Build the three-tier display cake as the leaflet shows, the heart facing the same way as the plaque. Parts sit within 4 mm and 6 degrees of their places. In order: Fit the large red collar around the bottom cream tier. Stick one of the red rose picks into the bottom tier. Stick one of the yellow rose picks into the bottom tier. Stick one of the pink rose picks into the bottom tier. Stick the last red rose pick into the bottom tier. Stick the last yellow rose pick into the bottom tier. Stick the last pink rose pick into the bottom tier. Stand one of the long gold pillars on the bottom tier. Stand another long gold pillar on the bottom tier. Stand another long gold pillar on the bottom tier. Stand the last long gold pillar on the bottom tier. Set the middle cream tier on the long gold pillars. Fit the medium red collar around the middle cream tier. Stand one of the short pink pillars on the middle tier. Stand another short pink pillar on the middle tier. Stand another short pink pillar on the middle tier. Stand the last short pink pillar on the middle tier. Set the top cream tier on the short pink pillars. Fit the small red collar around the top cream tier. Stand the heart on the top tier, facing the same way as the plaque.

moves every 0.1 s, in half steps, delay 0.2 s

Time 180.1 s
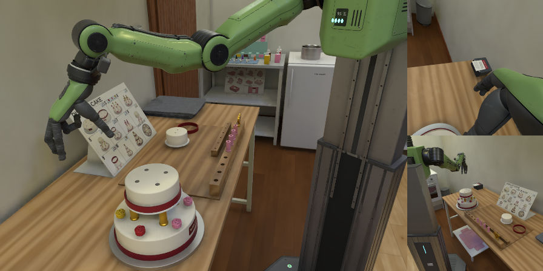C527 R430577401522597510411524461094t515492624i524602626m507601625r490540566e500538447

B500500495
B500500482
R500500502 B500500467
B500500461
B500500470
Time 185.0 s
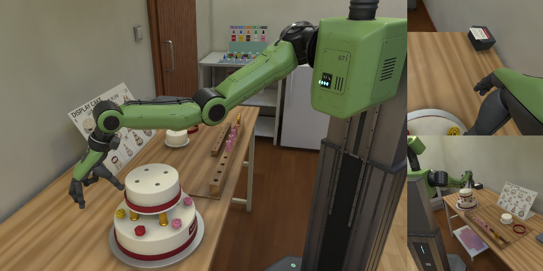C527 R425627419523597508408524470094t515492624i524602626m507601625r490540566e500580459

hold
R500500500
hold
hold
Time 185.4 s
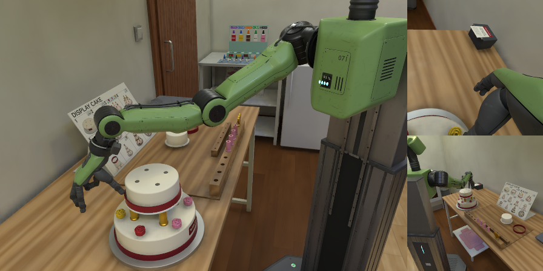C527 R424630419523597508408524470094t515492624i524602626m507601625r490540566e500580459

R500494500
R500482500e502486500
R500468500e502470500
R500456500e500460500
R502452500e500462500
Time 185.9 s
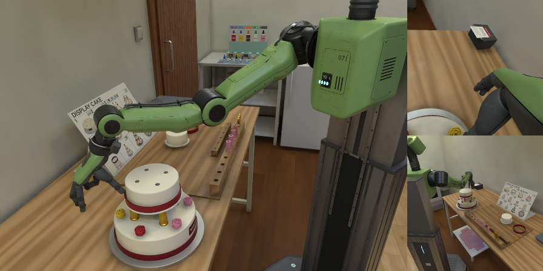C527 R424628419523597508408524470094t515492624i524602626m507601625r490540566e500579459

R502454500e500462500
R500460500e500460500
R500462500e500460500
R500462500e500462500
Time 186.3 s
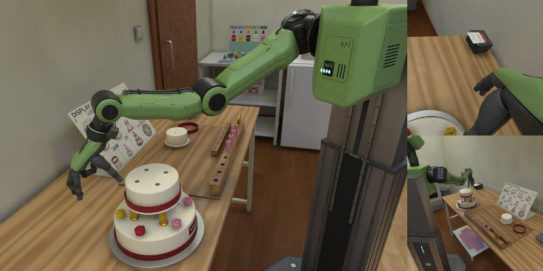C527 R425618419523597508408524470094t515492624i524602626m507601625r490540566e500571459

R500464500e502464500
R500466500e502464500
R500466500e502464500
R500462500e502464500
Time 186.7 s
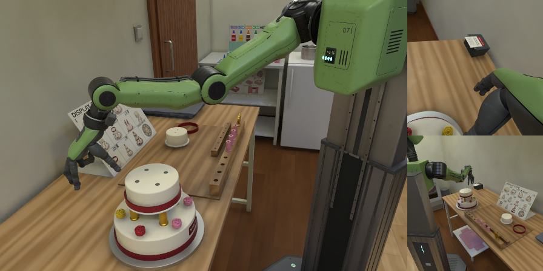C527 R424610419523597508408524470094t515492624i524602626m507601625r490540566e500563459

R502462500e502464500
R502460500e502462500
R500460500e500460500
R500464498e500462500
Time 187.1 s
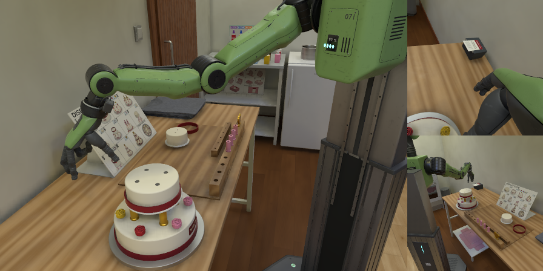C527 R424602419523597508408524470094t515492624i524602626m507601625r490540566e500555459

R500466500e500462500
R500466500e502462500
R500470500e502462500
R500480500e502472500
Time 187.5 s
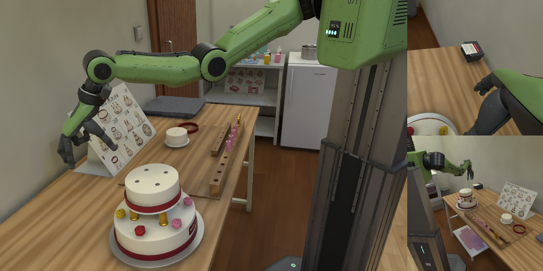C527 R425594419523597508408524470094t515492624i524602626m507601625r490540566e500546459

Re502488500
hold
hold
hold
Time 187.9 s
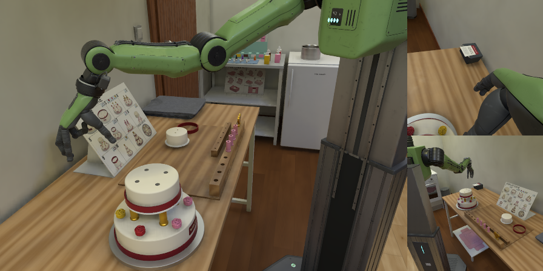C527 R425590420523597508408524470094t515492624i524602626m507601625r490540566e500541459

hold
R517508521500508500500t500507500i500495500m500494500
R532522545500516500500t500512500i500490500m500488500
R548534568500522502500t500511500i500490500m500488500
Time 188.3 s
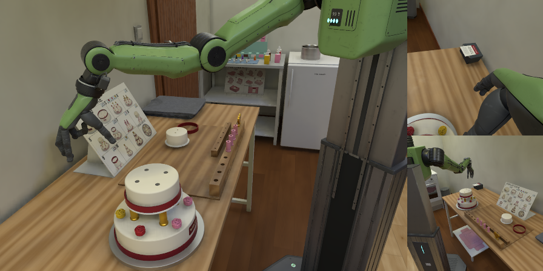C527 R424590420523597508408524470094t515492624i524602626m507601625r490540566e500541459

R557534579502526502500t500510500i500491500m500488500
R570538587502526502500t500511500i500490500m500488500
R576538588503526505500t500512500i500491500m500488500
R579540593503526505500t500510500i500491500m500488500
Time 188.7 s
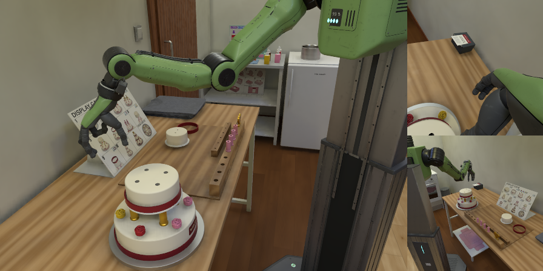C527 R433596432522597505404523485069t515505625i524590626m507588625r490540566e508559470

R579538593503524505500t500509500i500490500m500495500
R579538593505524505500t500502500i500493500m500495500
R577538593505522505500t500503500i500494500
R577538595505524505500t500501499i500497499m500498499
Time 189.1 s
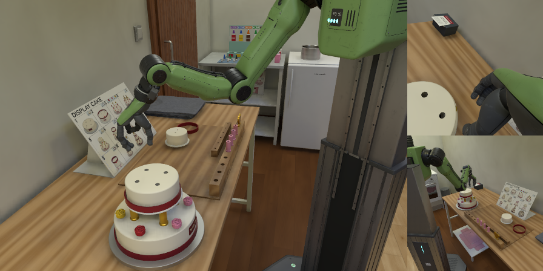C527 R450604451519598503402519503043t515518625i524578626m507574626r490540566e523574489

R575536594505524505500t500507499i500495499m500497499r500500499
R572532596508526503500t500502500i500498500m500499500r500499500
R570530598508530503500t501506499i500496499m500497499r500500499
R570528600508536503500t500499500i500501500m500501500r500500501
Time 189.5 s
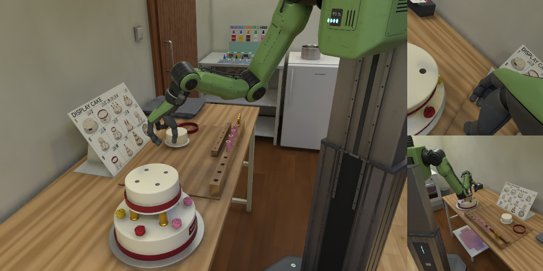C527 R466612472515599504403514521035t515522624i524571625m507571625r490540566e538580511

R569530602508542501500
R568532599508550499500m500502501
R570536596508556499500
R573540590508558501500
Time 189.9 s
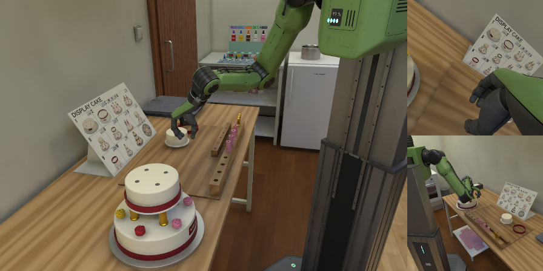C527 R481618493514599505412510546032t515524624i524570625m507570625r490540566e550575532

R580544585510560502500
R583546579510556500500
R584548572510552500500
R576544558508540501500
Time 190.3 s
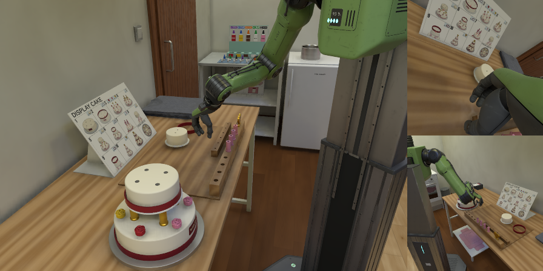C527 R497627513515599504438506579033t515523624i524571625m507571625r490540566e558569543

R568538547506528501500
R551530536504516501500
R536522528502508500500
R520510515
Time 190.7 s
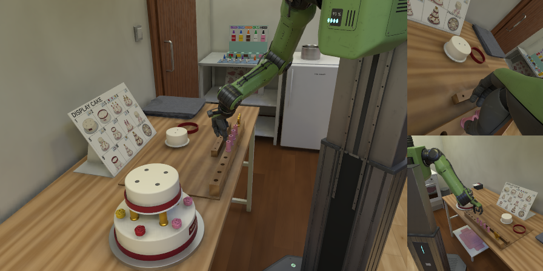C527 R514636526516599505465501594033t515523624i524571625m507571625r490540566e568567547

R507502505
hold
hold
hold
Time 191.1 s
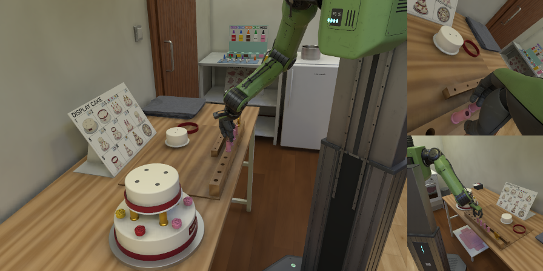C527 R519639530516599505468500595033t515523624i524571625m507571625r490540566e571565549

hold
hold
R500500498500502500500
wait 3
R500516502500506498500t500504500i500496500m500495500
